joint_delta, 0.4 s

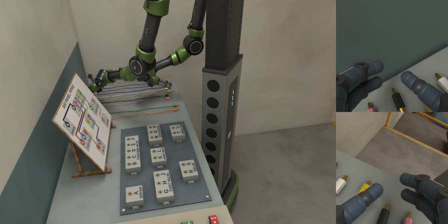R joints -44 5 70 -38 -108 -137, 283 -117 70, -60 -60 -53, -80 46 38, 22, tips 0 -20 145, 12 19 146, -12 19 146. L joints -4 14 58 31 -27 53, 707 214 70, 75 38 -53, 20 -91 -38, 23, tips 0 20 145, 12 -19 147, -12 -19 147. Torso joints 789. Base. Camera -508 1140 822, 45 -71 -54, -86 -51 -6

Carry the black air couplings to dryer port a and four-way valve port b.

R504552406517522545501t500500501i500500500m500500500 L492490480507534499501t500500501i500500500m500500500 B500500500
